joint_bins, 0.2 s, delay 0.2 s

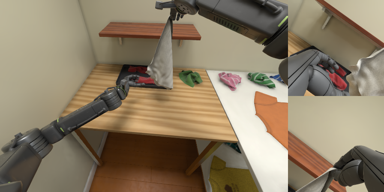R joints 111 20 -90 73 48 -60 66, 713 -48 1326, 55 7 -83, 83 -1 55, 0, tips 15 45 100, 15 52 107, 4 40 102, -11 41 102, -24 43 92. L joints 44 39 -55 103 -2 -37 140, 639 79 1060, 52 -82 -25, -84 -54 0, 49, tips 13 -9 105, 18 -71 105, 3 -71 105, -11 -71 102, -23 -73 92. Torso joints 779. Base. Head 6 45. Camera 136 8 1452, 71 7 -70, 10 -100 0

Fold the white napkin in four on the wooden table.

128 128 128 128 128 128 128 0 128 128 128 128 128 128 128 128 128 128 128 128 128 128 128 129 128 127 127 130 130 127 158 128 128 128 128 128 128 128 128 128 128 128 128 128 128 128 128 128 128 128 128 128
